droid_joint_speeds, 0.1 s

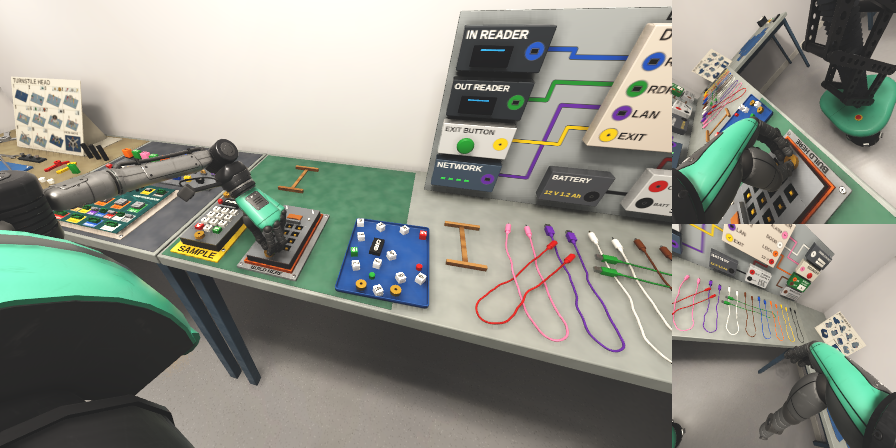R joints 118 106 -67 134 -89 103 -137, 287 -399 362, -1 1 -100, 94 -34 -1, 96, tips 15 -12 123, 21 106 124, 4 106 125, -13 107 122, -28 104 102. L joints 51 80 -59 80 123 -83 -100, 390 438 57, 0 -1 -100, 3 100 -1, 6, tips 15 -38 122, 23 -58 124, 5 -60 124, -10 -42 58, -22 -41 53. Torso joints 321. Base. Camera 95 46 505, 64 43 -64, 54 -84 -3

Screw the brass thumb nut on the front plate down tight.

[0.01, 0.01, 0.01, 0.02, 0.01, 0.01, 0.00, 0.00, 0.000, 0.000, 0.000, 0.000, 0.000, 0.000, 0.000, 0.000, 0.000, 0.000, 0.000, 0.000, 0.000, 0.000, 0.000, 0.68, -0.48, -0.56, -0.41, -0.48, -0.93, -1.26, 1.00, 0.000, 0.000, 0.000, 0.000, 0.000, 0.000, 0.000, 0.000, 0.000, 0.000, 0.000, 0.000, 0.000, 0.000, 0.000, 0.001, 0.000, 0.000, 0.00]
